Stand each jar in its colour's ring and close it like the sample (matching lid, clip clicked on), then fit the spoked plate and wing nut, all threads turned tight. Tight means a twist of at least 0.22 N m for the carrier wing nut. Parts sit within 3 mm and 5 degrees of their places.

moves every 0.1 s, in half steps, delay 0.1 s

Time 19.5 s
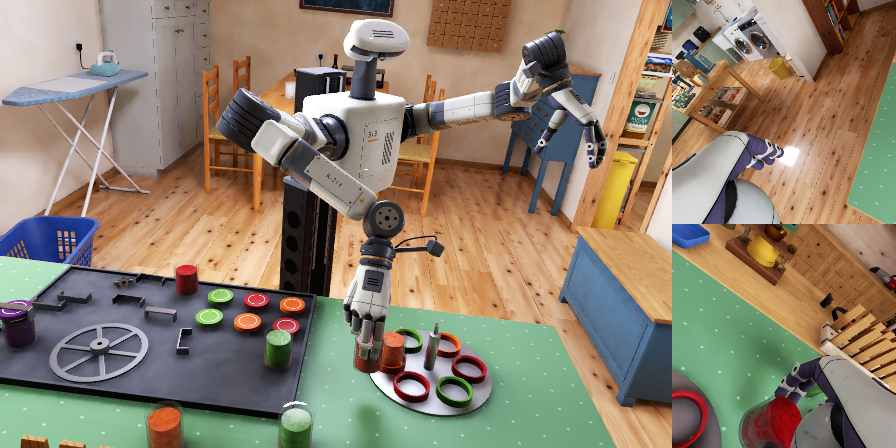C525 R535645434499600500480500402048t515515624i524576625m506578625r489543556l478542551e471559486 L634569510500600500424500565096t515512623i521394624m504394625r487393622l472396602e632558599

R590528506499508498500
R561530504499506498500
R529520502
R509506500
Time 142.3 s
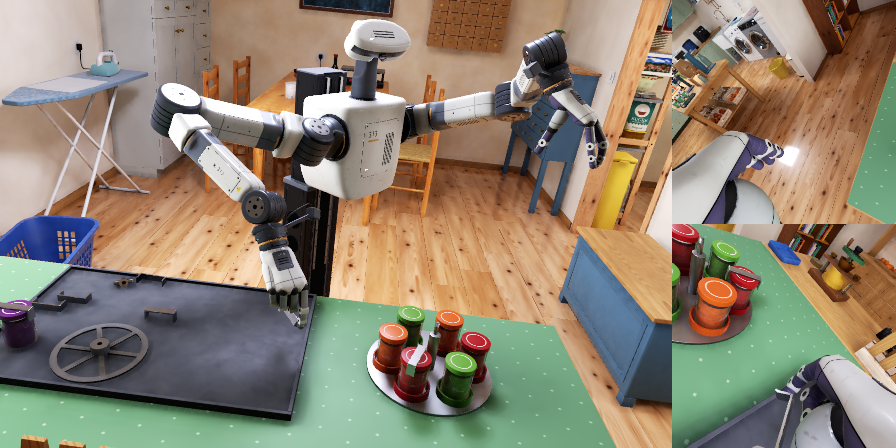C525 R498650462503600503548501412040t516510625i516584625m506545563r490542556l478541551e421570525 L634569510500600500424500565096t515512623i521394624m504394625r487393622l472396602e631558599

R614468510481482530500
R613470513480482529500
R614470515478482529500
R613470513478482529500
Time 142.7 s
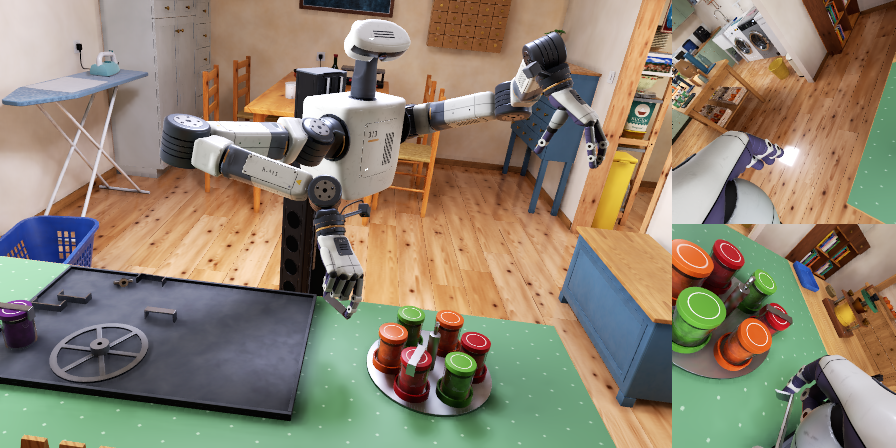C525 R520643464483598489558500419040t516510625i516584625m506545563r490542556l478541551e433581505 L634569510500600500424500565096t515512623i521394624m504394625r487393622l472396602e631558599

R613472513477482528500
R614472515477482528500e650568420
R615472517475482528500e659544434
R614470515473482527500e658530451
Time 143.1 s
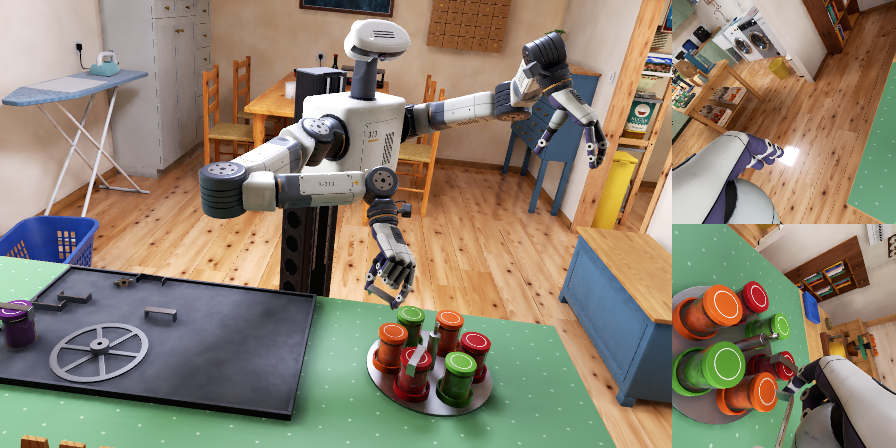C525 R543637467468590470568500427040t516510625i516584625m506545563r490542556l478541551e460598486 L634569510500600500424500565096t515512623i521394624m504394625r487393622l472396602e631558599

R613476517472480526500
R612484516473480523500
R602510513474482520500
R586546512477486517500
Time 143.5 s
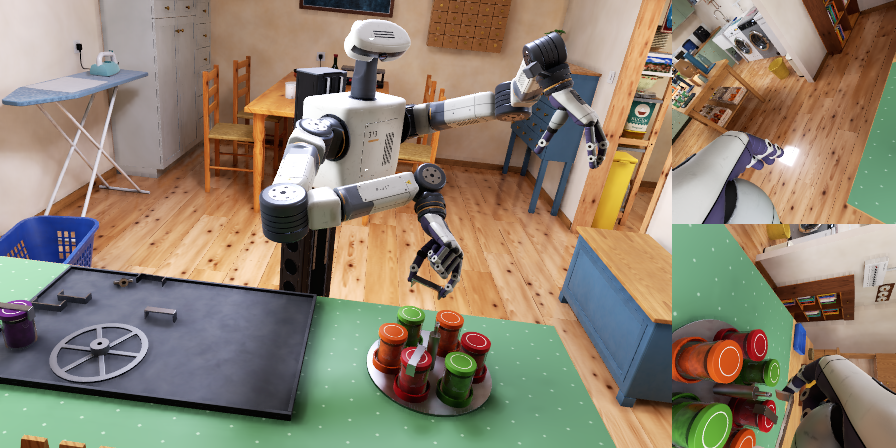C525 R566631469458575449577500437040t516510625i516584625m506545563r490542556l478541551e491603479 L634569510500600500424500565096t515512623i521394624m504394625r487393622l472396602e631558599

R560570511483490512500t503530494i502470494r499501499
R530572504492494506500e530526508
R509552500
R500526500
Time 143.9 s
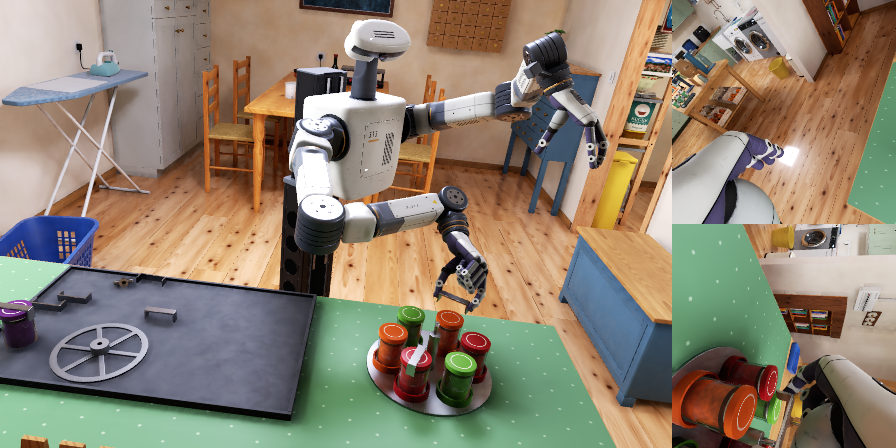C525 R579642471456564438582501442039t517510624i515584625m506545563r490543556l478541551e505609480 L634570510500600500424500565096t515512623i521394624m504394625r487393622l472396602e631558599

hold
hold
hold
R497516499t500530495
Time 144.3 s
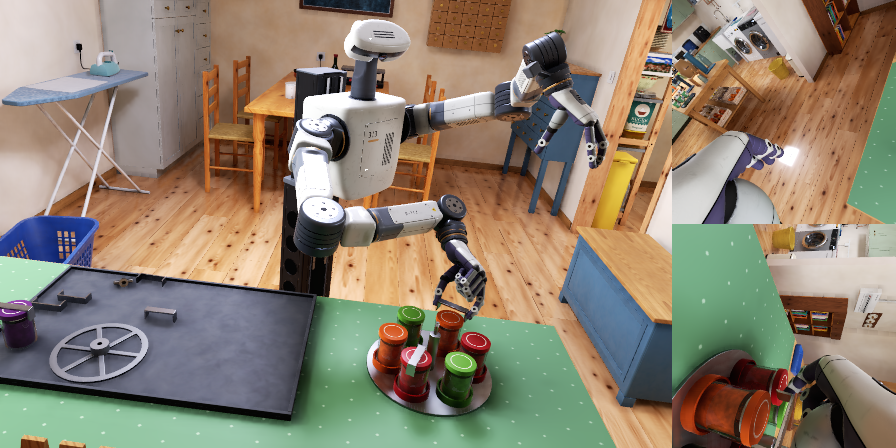C525 R579646471456564437582500443039t517510624i514584625m506545563r490543556l478541551e505610481 L634569510500600500424500565096t515512623i521394624m504394625r487393622l472396602e631558599

R496530502
R498536501
R500528500
R500518500
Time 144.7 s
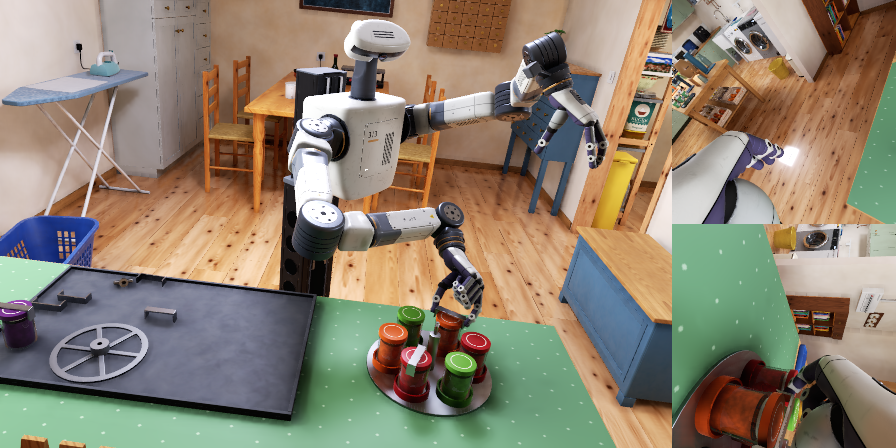C525 R579651471456564437582500443039t517510624i514584625m506545563r490543556l478541551e505612481 L634569510500600500424500565096t515512623i521394624m504394625r487393622l472396602e631558599

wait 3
Rt502523497i503477497
Rt501508500i501492500
Rt500499500i500501500
Rt500497500i500503500
Rt500496500i500505500
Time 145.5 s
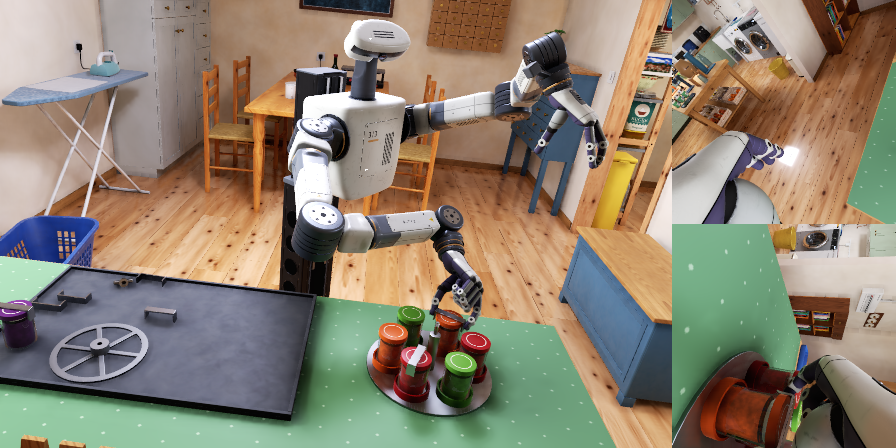C525 R579652471456564437582500443042t514508624i514585625m506545563r490543556l478541551e504613481 L634569510500600500424500565096t515512623i521394624m504394625r487393622l472396602e631558599

Rt501494500i501505500m500499505r500498504l500499504
Rt501497500i501502500m500498507r500499504l500499503
Rm500499507r500498507l501498506
R500498500502500499500t500501500i500499500m500500506r500500504l501500503
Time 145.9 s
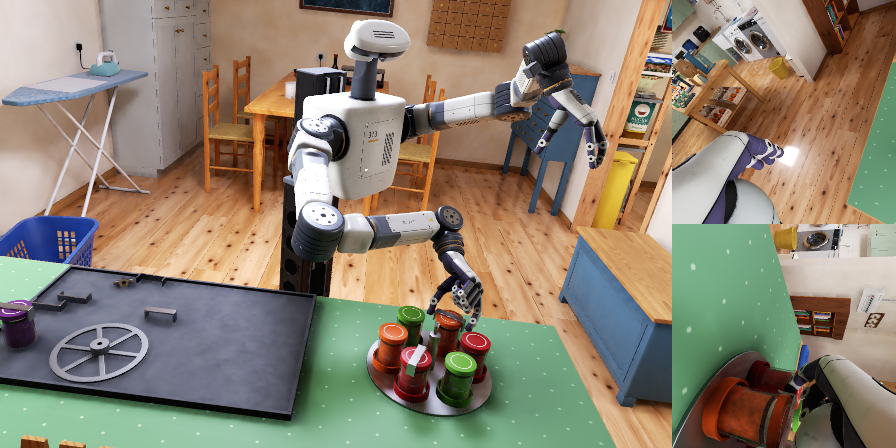C525 R579653471456564437582500443049t515503624i515590625m506543568r490542559l478540554e504613481 L634569510500600500424500565096t515512623i521394624m504394625r487393622l472396602e631558599

R498496496514500492500m500501504r500501503l500500503
R498492495525500482500m500501503r500500502l500500502
R495490494531500477500r500500502
R495492494533500476500m500500501
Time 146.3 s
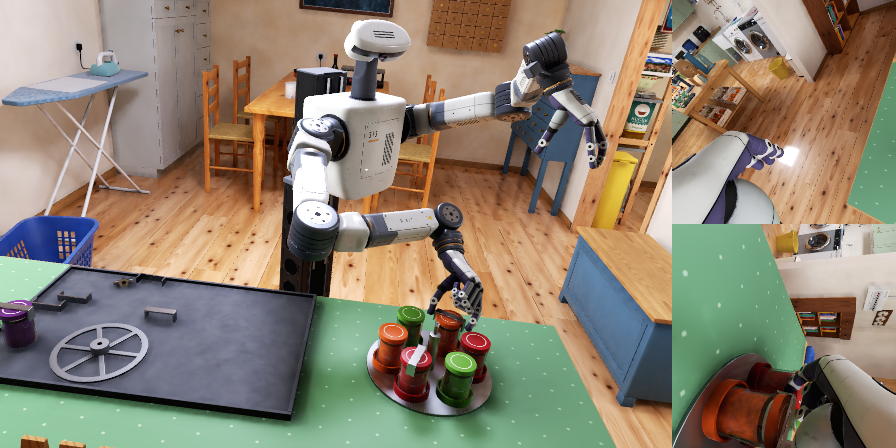C525 R579652471460572444582501443048t515504624i515590625m506544573r490542564l478540558e501613481 L634569510500600500424500565096t515512623i521394624m504394625r487393622l472396602e631558599

R494492492533500476500r500499501l501500501e448484497
R494492492532500475500
R495494494532500475500r500499501
R495498494533500476500
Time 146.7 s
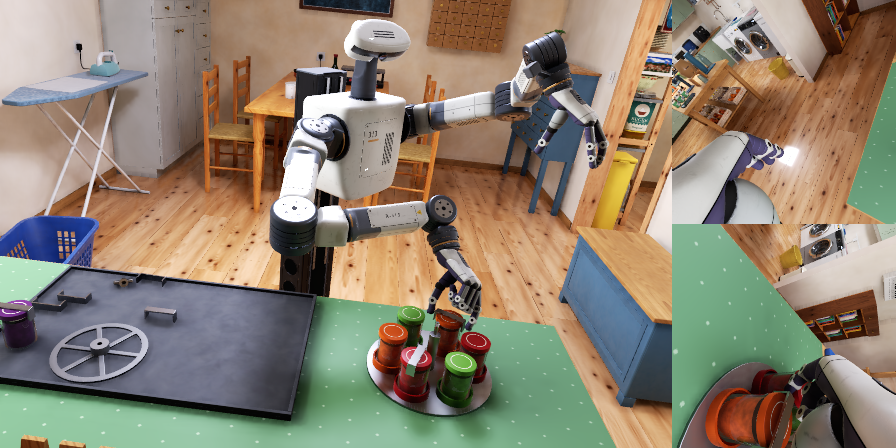C525 R578651470474589463582500443048t515504624i515590625m506544574r490541565l479539559e490610480 L634569510500600500424500565096t515512623i521394624m504394625r487393622l472396602e632558599

R495498494533500476500
R497498493533500476500t500506500i500494500
R495498494533500476500t500503500i500496500
R495498494531500477500t501515500i501485500m500500498r500500498l500500499
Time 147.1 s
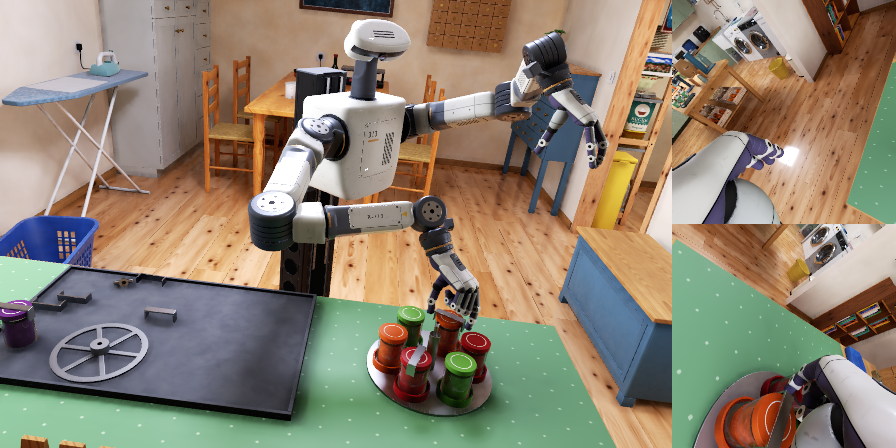C525 R578651470489598485582500443046t515505624i515588625m506544574r490540566l479539559e480609481 L634569510500600500424500565096t515512623i521394624m504394625r487393622l472396602e632558599

R498498496519500485500t500504500i500499500m500499500r500500501l500499500
R499500498t500507500i501492500m500499500r501500500
R500500500502500499500t501521498i502477498m500500498r500500498l500500498
Rt502535493i503464492m500500497l501500497
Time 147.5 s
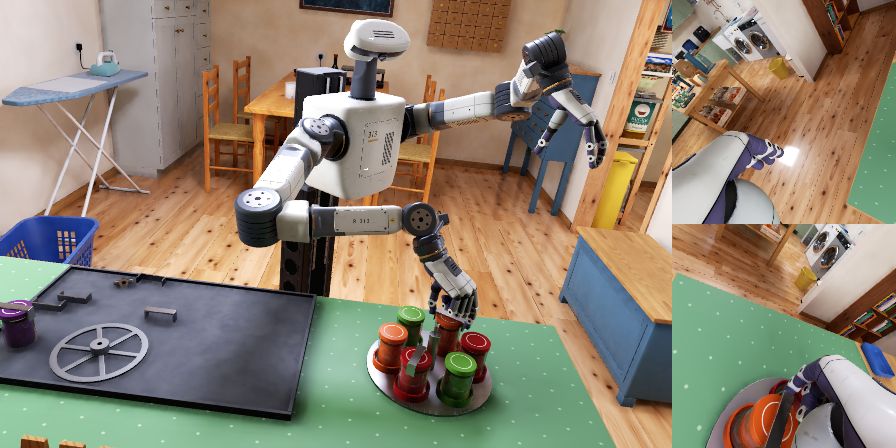C525 R578651469500600500582500443041t515509625i515585625m506543574r490540566l478539559e474608482 L634569510500600500424500565096t515512623i521394624m504394625r487393622l472396602e632558599

R500500500t503538492i504463491m500500497r500500497l501501497
R501502502t503539491i505462490m500500497r500500497l501501497
R500502504m500500497r500500497
R500508504m500500497r500500497l500500498
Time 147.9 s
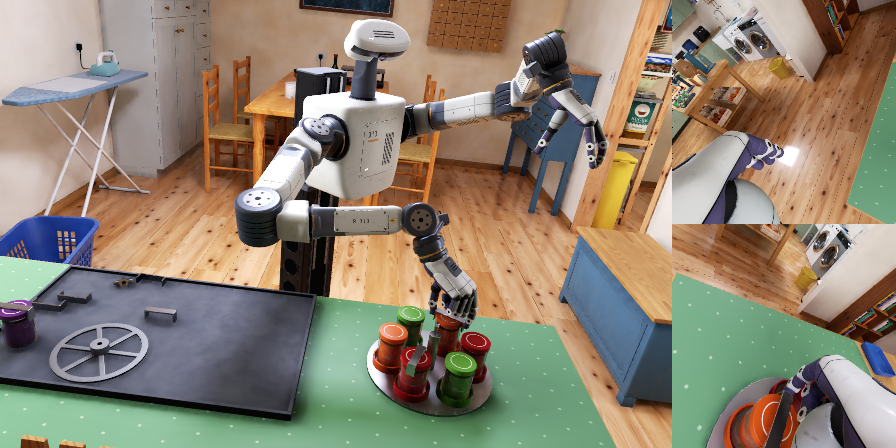C525 R578651469500600500582500443038t515510625i516583626m506543570r490540562l479540555e474608482 L634569510500600500424500565096t515512623i521394624m504394625r487393622l472396602e632558599

R499514503m500500497r500500497l500500498
R499522503
R499528503501500502500t506538491m500500497r500501498l500501498
R499534503
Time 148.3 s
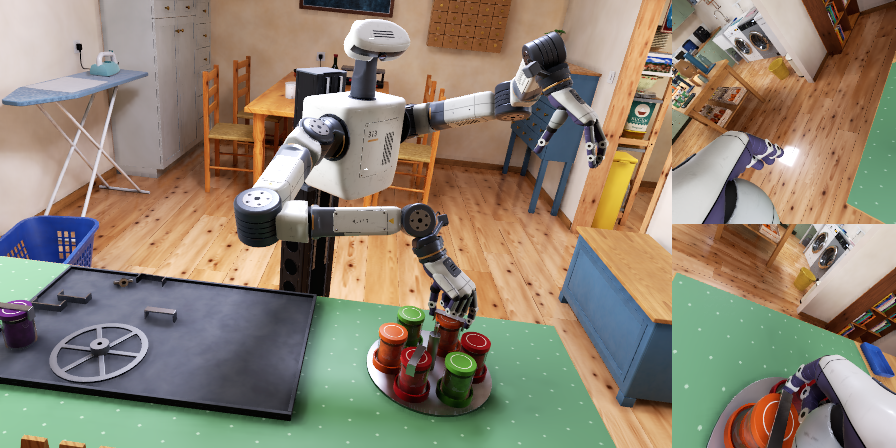C525 R578651470501600500582499443038t512510624i518584626m506543566r490540558l479540553e474609482 L634569510500600500424500565096t515512623i521394624m504394625r487393622l472396602e632558599

R499538503
R499540503t506538491m500501499r499501499l500501499
hold
R499532503
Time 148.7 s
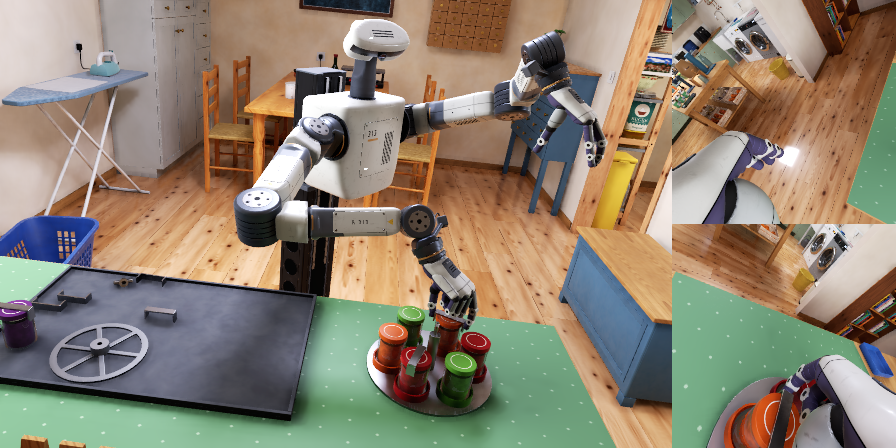C525 R578652469501600499582498443038t512510624i517583625m506543564r490541557l478541551e474609482 L634569511500600500424500565096t515512623i521394624m504394625r487393622l472396602e632558599

R499520503t506538492m500501499r500502499
R499510503
R499500503
R500492504501500502500
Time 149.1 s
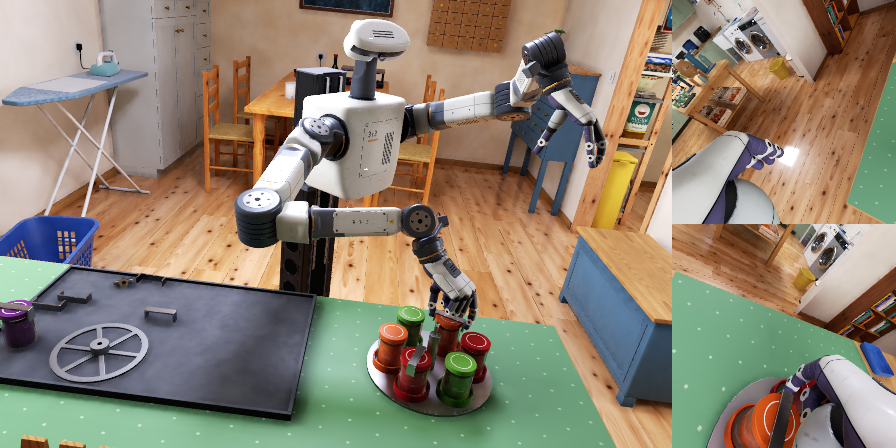C525 R578651469500600500582500442039t512510624i517583625m506545563r490543556l478542551e474609482 L634570510500600500424500565096t515512623i521394624m504394625r487393622l472396602e632558599

R500486504
R499486503
hold
hold
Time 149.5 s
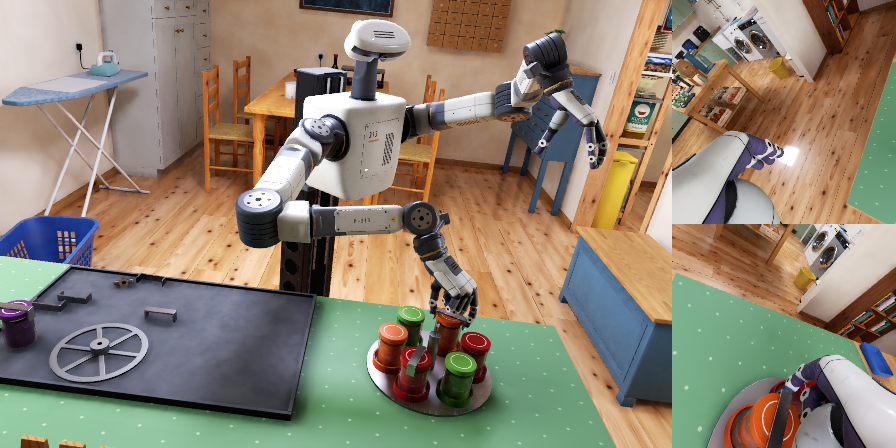C525 R578650470500600500582500442039t513510624i518583625m506545563r490543556l478542551e475608482 L635570510500600500424500565096t515512623i521394624m504394625r487393622l472396602e631558599

hold
hold
R499504503
R499510503
R499510503
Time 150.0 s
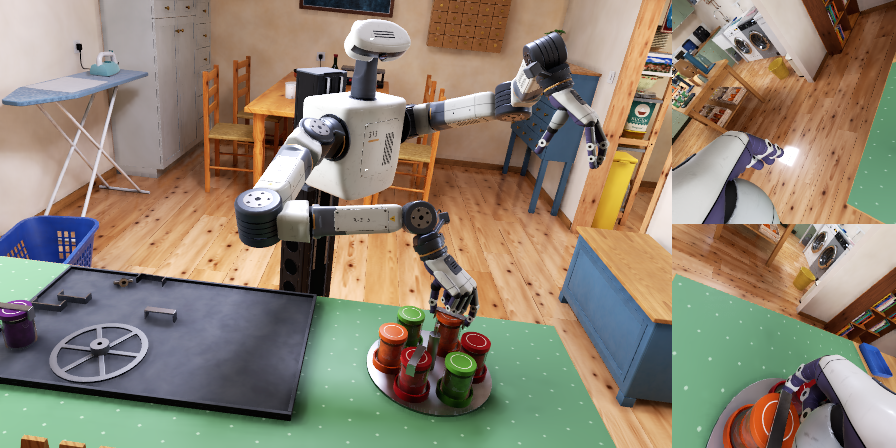C525 R578650470500600499582500442039t513510624i518583625m506545563r490543556l478542551e474608482 L634569510500600500424500565096t515512623i521394624m504394625r487393622l472396602e631558599

R498504501
hold
hold
hold
R499508503
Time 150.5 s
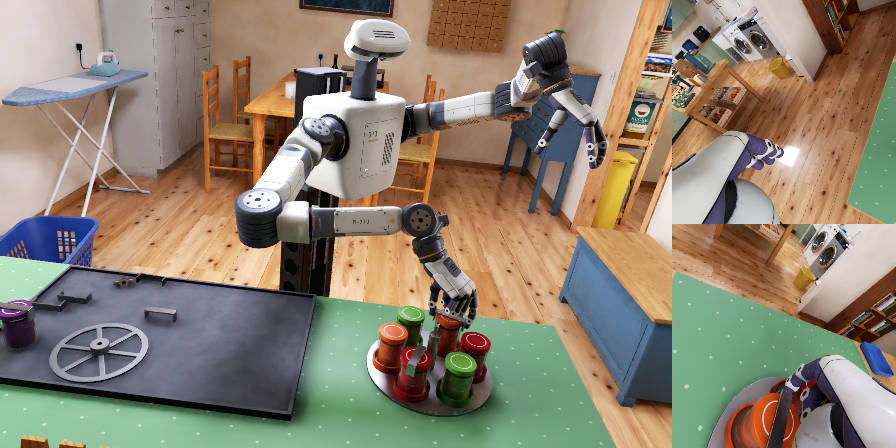C525 R578651470500600499582500442039t513510624i518583625m506545563r490543556l478542551e474609482 L634569510500600500424500565096t515512623i521394624m504394625r487393622l472396602e631558599

R499516503
R499526503e500500500
R499536503
R499542503
